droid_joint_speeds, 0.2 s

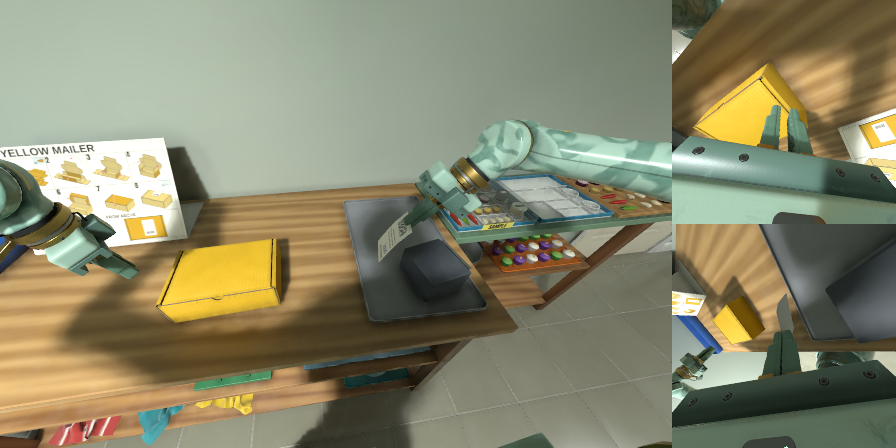R joints 117 69 -109 107 -78 69 31, 492 -256 195, 14 58 -81, -32 -74 -59, 0. L joints 91 64 -76 103 122 -102 19, 513 319 162, 12 -18 -98, 78 63 -2, 11. Torso joints 277. Base. Head -13 42. Camera 173 -18 518, 72 -16 -68, -22 -98 0

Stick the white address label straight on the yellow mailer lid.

[0.23, -0.53, -0.25, 0.46, -0.66, -0.69, 2.08, 1.00, 0.05, -0.65, 0.03, -0.89, 0.34, -0.48, -1.06, 0.93, 0.009, 0.000, 0.000, 0.00, 0.00, 0.00]
